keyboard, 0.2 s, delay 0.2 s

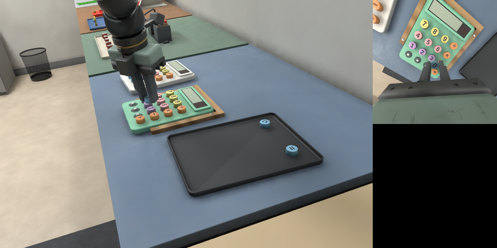R -116 301 653, 9 99 13, 85 0 -53, 20. Camera 369, -5 51 86, 100 10 0

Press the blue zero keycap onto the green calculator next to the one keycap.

> a18 f5 w22 q2 x19
